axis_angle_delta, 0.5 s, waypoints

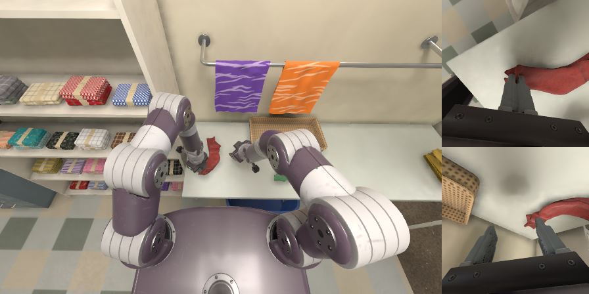R 469 -81 134, 56 16 -81, -62 73 -28, 69. L 400 108 61, 4 0 -100, 79 -61 3, 4. Base. Head 0 57. Camera 12 0 877, 54 0 -84, 0 -100 0

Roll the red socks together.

right position: 0.0 0.0 0.0
left position: 1.6 -1.4 5.6; rotation: -0.06 -0.28 0.96 11.3; gripper: 0.5
